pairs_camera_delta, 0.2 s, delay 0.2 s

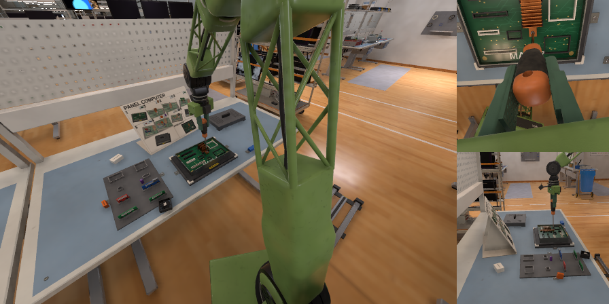R -120 -118 748, 0 75 67, 63 -52 58, 31. Base. Camera 618, 0 -75 -66

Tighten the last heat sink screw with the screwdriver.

position x=+0 y=+2 z=+2 rotation rx=+0.0 ry=+4.2 rz=+3.8 grip=-9 | base forward=+0 left=+0 turn_left=+0.0
